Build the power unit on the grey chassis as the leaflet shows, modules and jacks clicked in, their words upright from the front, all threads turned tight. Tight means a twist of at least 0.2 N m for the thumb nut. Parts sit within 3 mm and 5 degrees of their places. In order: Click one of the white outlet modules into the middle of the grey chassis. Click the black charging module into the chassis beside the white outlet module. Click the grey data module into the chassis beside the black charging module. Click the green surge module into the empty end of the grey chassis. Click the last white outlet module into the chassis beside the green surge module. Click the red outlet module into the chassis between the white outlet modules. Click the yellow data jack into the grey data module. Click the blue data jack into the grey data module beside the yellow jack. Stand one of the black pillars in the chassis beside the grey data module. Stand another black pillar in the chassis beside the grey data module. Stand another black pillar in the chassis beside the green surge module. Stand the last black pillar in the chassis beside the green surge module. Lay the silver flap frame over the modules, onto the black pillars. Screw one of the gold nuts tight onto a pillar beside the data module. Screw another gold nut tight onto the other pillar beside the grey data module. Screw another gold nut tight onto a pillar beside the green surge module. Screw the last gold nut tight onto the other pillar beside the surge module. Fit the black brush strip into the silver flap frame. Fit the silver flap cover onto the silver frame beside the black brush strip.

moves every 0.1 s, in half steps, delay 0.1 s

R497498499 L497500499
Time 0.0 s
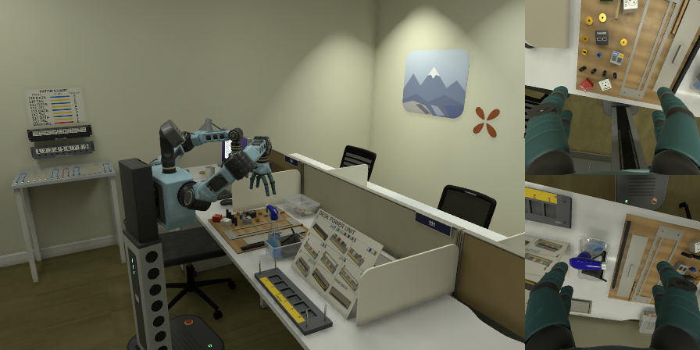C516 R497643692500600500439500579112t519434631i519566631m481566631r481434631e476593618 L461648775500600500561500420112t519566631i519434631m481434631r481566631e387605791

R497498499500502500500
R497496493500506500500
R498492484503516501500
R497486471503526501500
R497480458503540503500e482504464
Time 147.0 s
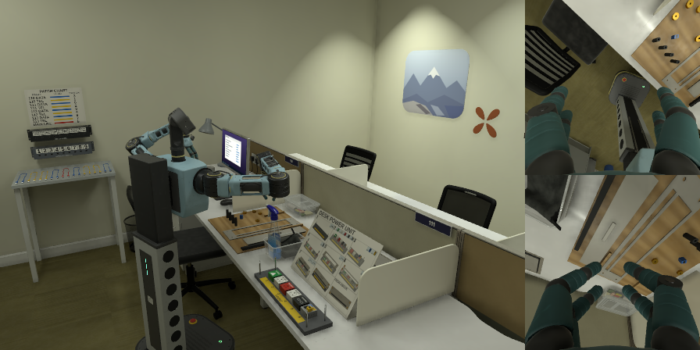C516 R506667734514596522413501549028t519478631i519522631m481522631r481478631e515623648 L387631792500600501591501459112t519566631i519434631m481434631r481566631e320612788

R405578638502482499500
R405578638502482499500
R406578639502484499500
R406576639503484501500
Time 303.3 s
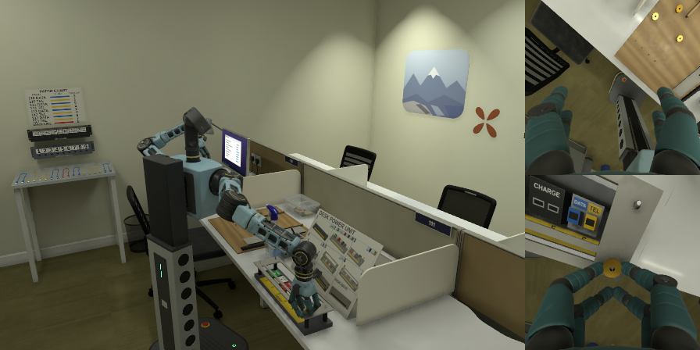C516 R532703541500600500565500424018t518483631i519517631m481507627r481495627e471619576 L407631784500600501591501459112t519566631i519434631m481434631r481566631e339611780

R492498524500660500500
R497498527500660500500
R504498526502660499500
R509498524502662499500
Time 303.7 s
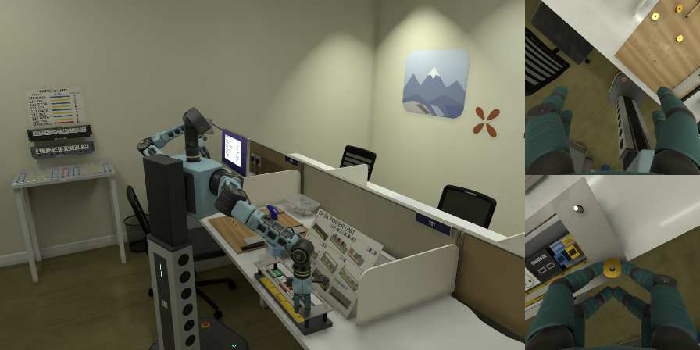C516 R531703544500600500485499401018t518483631i519517631m481507627r481495627e470615576 L407631784500600501591501459112t519566631i519434631m481434631r481566631e339611780

R513498523502662499500
R518498519500662500500
R520498514500656500500
R519498510500636500500
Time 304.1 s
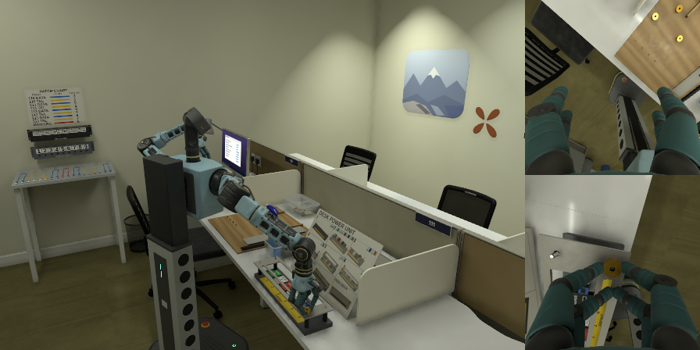C516 R533703548500600500415500447018t518483631i519517631m481507627r481495627e473611577 L407631784500600501591500459112t519566631i519434631m481434631r481566631e339611780

R515498505499606498500
R510498503500568500500
hold
R501498502500514500500
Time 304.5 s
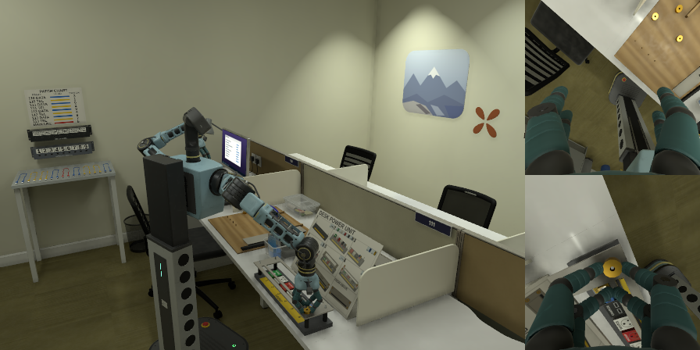C516 R535703548500600500400500500018t518483631i519517631m481507627r481495627e477608578 L407631784500600501591500459112t519566631i519434631m481434631r481566631e339611780

hold
hold
hold
R498498501500498500500t500510497i500485495m500495498r500505498
R498498501500494500500t500503499i500495498m500498499r500502499
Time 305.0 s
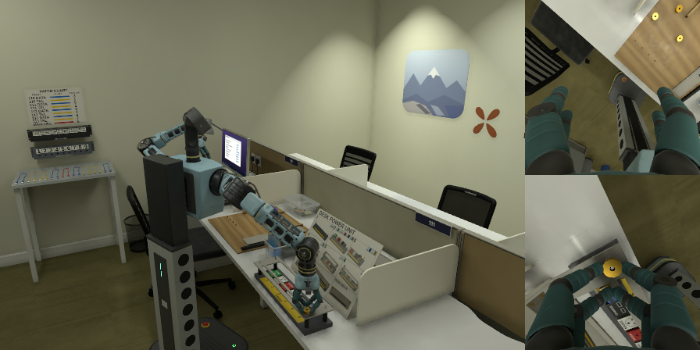C516 R536703548500600500400500504018t518483631i519517631m481507627r481495627e478608578 L407631784500600501591501459112t519566631i519434631m481434631r481566631e339611780

R496498501500488500500t500499500i500501500m500501500r500499500
R496498501499476498500t500497500i500503500m500503500r500497500
R492498501499456498500t500495500i500505500m500505500r500495500
R489498498500430500500t500494500i500506500m500510502r500488502
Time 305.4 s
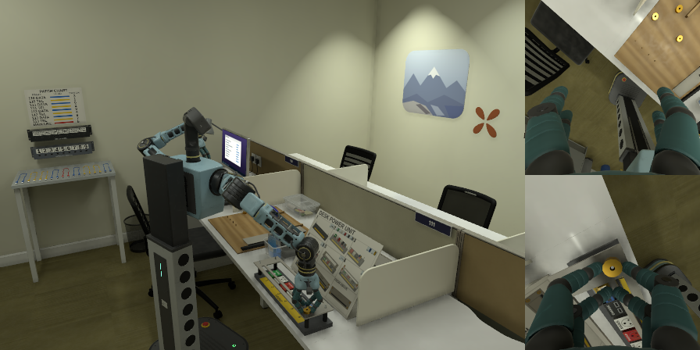C516 R535703548500600500400500496023t518480631i519520631m481509627r481493628e478608578 L407631784500600501591501459112t519566631i519434631m481434631r481566631e339611780

R483500496500400500500t500497500i500504500m500512503r500487503
R481500490500372500500i500501500m500510503r500489503
R480500486500354500500m500507502r500493502
R480498482500346500500r500496501
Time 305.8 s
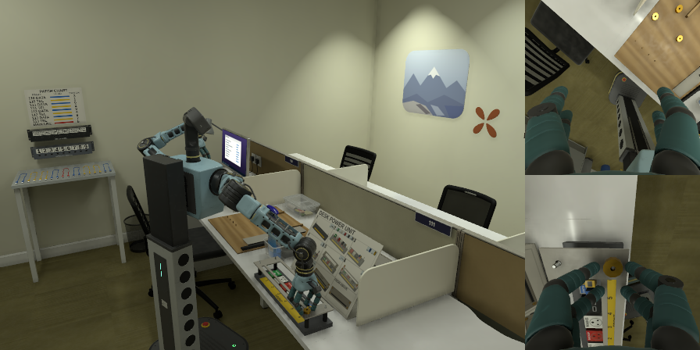C516 R533703548500600500416500446032t518476631i519524631m481520630r481480630e474610578 L407631784500600501591500459112t519566631i519434631m481434631r481566631e339611780

R486498480500344500500m500503501
R489498478500342500500r500498500
R498500477500342500500
R501500476499342498500
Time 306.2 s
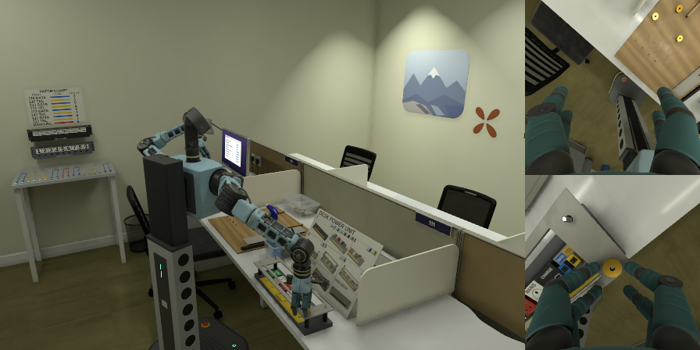C516 R531703544500600500484500401031t518476631i519524631m481523631r481477631e471614577 L407631784500600501591500459112t519566631i519434631m481434631r481566631e339611780

R506500476500342500500
R511498479500342500500
R514498482498342501500
R518498486499342498500
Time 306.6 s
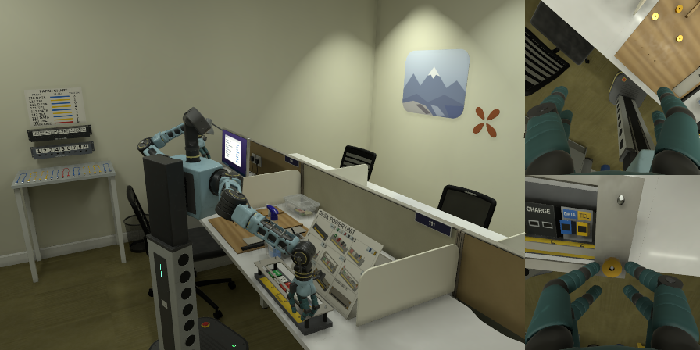C516 R532703541500600500563501422031t518476631i519524631m481523631r481476631e471618576 L407631784500600501591500459112t519566631i519434631m481434631r481566631e339611780

R522500491499342498500
R524500495500340500500
R523500500498340501500
R524498506498340501500
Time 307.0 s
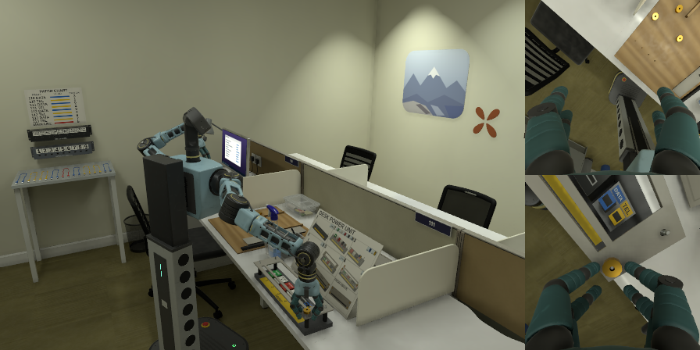C516 R535703539500600500600500496031t518476631i519524631m481523631r481476631e473622576 L407631784500600501591500459112t519566631i519434631m481434631r481566631e339611780

R521498511500342500500
R521498515500342500500
R516498519500342500500
R511500522499342498500
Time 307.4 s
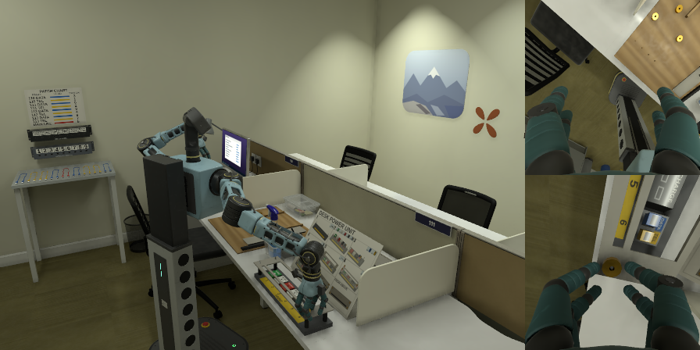C516 R539703541500600500569500573031t518476631i519523631m481523631r481476631e476624577 L407631784500600501591500459112t519566631i519434631m481434631r481566631e339611780

R505500524499342498500
R501500525500342500500
R497498525500342500500
R492498524500346500500
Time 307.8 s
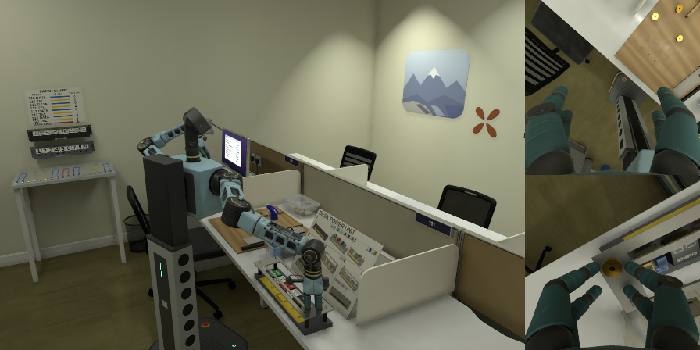C516 R540703544500600500491500600031t518476631i519523631m481523631r481476631e475625576 L407631784500600501591501459112t519566631i519434631m481434631r481566631e339611780

R490498519500366500500
R488498513500394500500
R493498509500434500500
R496500506500466500500
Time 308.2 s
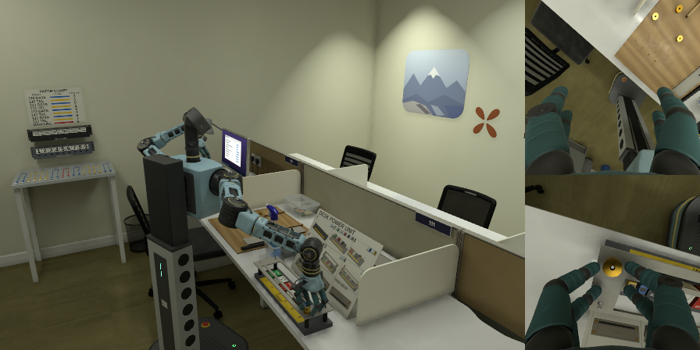C516 R539703547500600500429500570031t518476631i519523631m481523631r481476631e472625576 L407631784500600501591501459112t519566631i519434631m481434631r481566631e339611780

hold
R498500501500496500500
hold
hold
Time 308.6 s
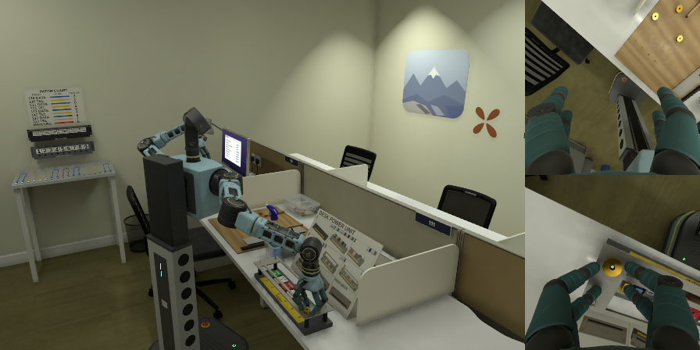C516 R539703547500600500422500563031t518476631i519523631m481523631r481476631e472625576 L407631784500600501591501459112t519566631i519434631m481434631r481566631e339611780

R498498501500502500500t500505500i500495500m500495500r500504500
R500498500500506500500
R502498499500514500500t500505500i500495500m500495500r500504500
R503498497500524500500t500505500i500495500m500495500r500504500
R504500494500544500500t501500500i500495500m500495500r500504500
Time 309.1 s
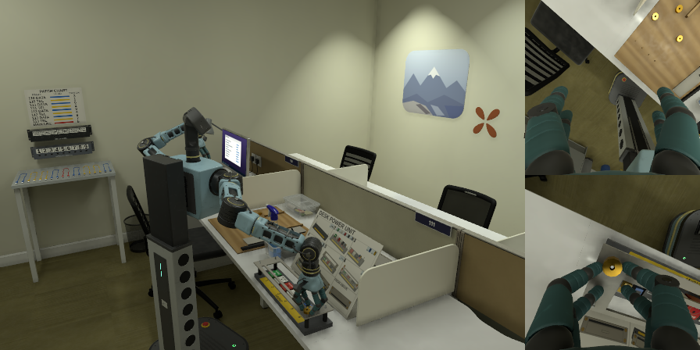C516 R539703547500600500424500565022t518481631i519519631m481519631r481480631e472625576 L407631784500600501591500459112t519566631i519434631m481434631r481566631e339611780

R505500492500568500500t500499500i500499500r500504500
R506500487500600500500t500504499i500494498m500496499r500503499
R508500482500628500500t500509497i500488496m500491496r500509497
R507500478500646500500t500514495i500482492m500485493r500514494
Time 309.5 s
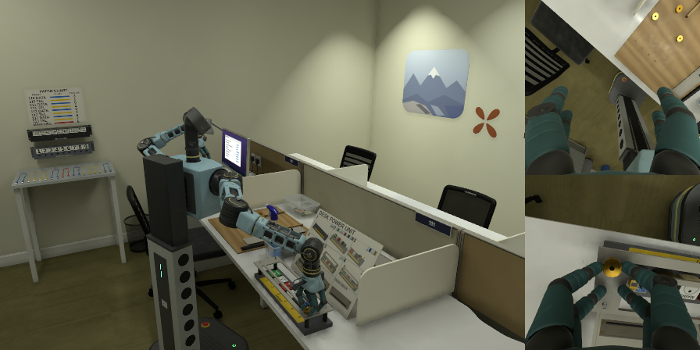C516 R539703546500600500448500585022t519481631i519519632m481515631r481484631e473625576 L406631784500600501591500459112t519566631i519434631m481434631r481566631e339611780

R501498476500654500500i500481492m500486493r500514494
R495498476500658500500t500513496i500480492m500491496
R491498478498658501500
R486498480498658501500
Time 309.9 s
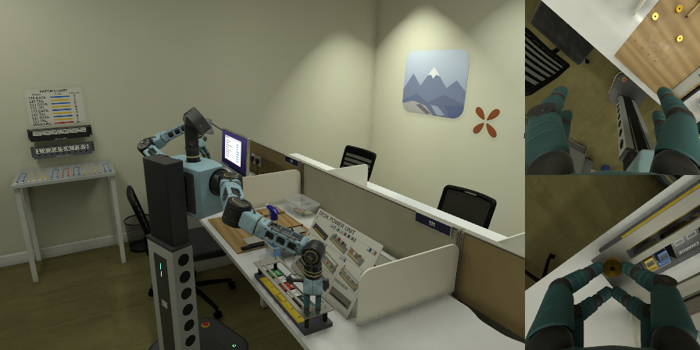C516 R540703543500600501524500597019t519483631i519518631m481505627r481493627e476625577 L407631784500600501591500459112t519566631i519434631m481434631r481566631e339611780

R483498483500658500500t500513495
R478498487500658500500
R476498492500660500500
R475498497500660500500
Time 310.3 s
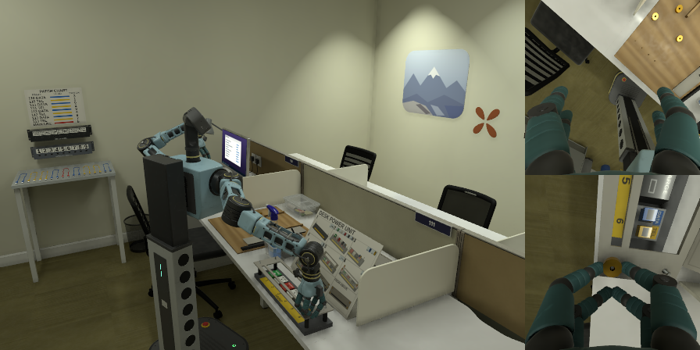C516 R538703540500600500589500546019t519483631i519517631m481505627r481493627e475624576 L407631784500600501591500459112t519566631i519434631m481434631r481566631e339611780

R475498501500660500500
R475498508500658500500e480474499
R477498513500658500500
R481498518500658500500
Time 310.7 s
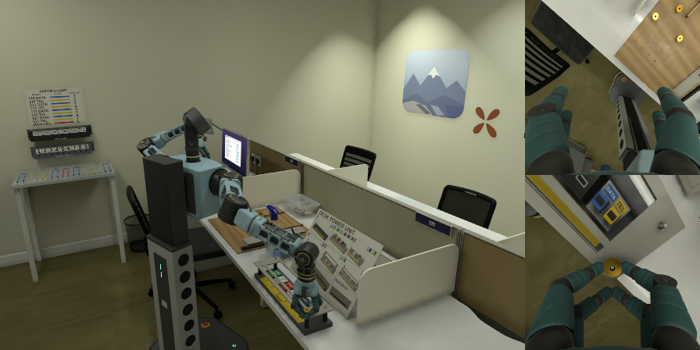C516 R534703539500600500593500464019t518483631i519517631m481505627r481493627e472622576 L406631784500600501591500459112t519566631i519434631m481434631r481566631e339611780

R485498521500660500500
R490498523500660500500
R494498524500658500500
R499498524502658499500
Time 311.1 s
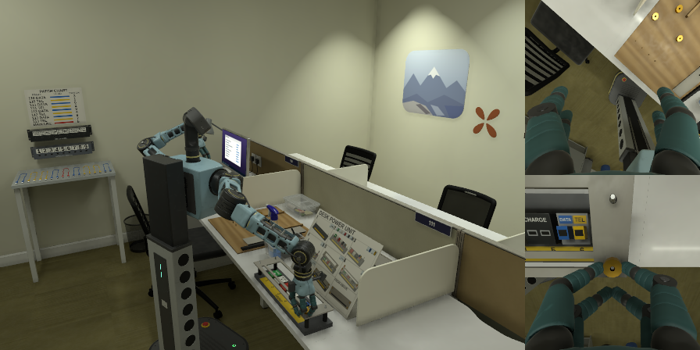C516 R531703542500600500535500406019t518483631i519518631m481505627r481493627e470617576 L406631784500600501591501459112t519566631i519434631m481434631r481566631e339611780

R503500525502658499500
R509500524502660499500
R514498520500660500500
R517498517500658500500
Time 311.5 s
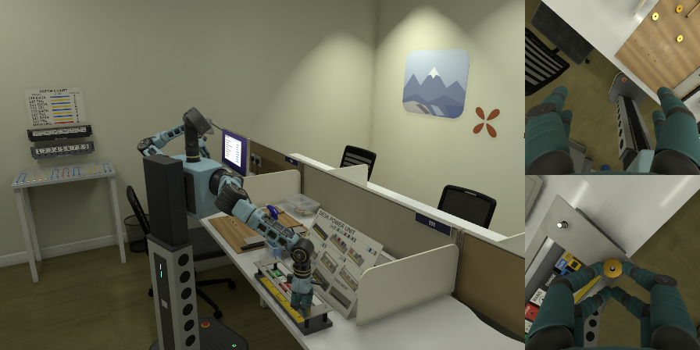C516 R531703546500600500453500412019t518483631i519518631m481505627r481493627e471613577 L407631784500600501591500459112t519566631i519434631m481434631r481566631e339611780

R520498514500654500500
R519500510500634500500
R515500505500606500500
R510498503500568500500
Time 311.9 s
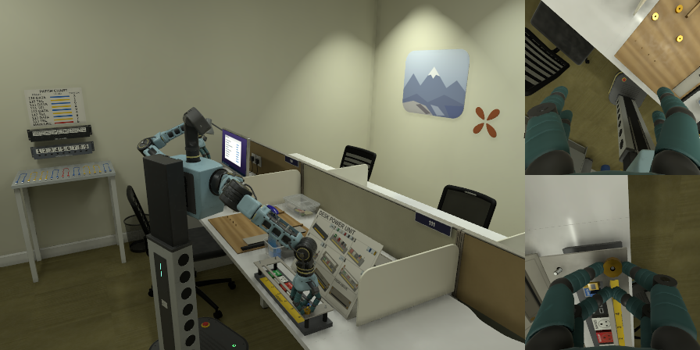C516 R534703548500600500403500475019t518483631i519518631m481505627r481493627e476610578 L407631784500600501591500459112t519566631i519434631m481434631r481566631e339611780

hold
hold
hold
hold
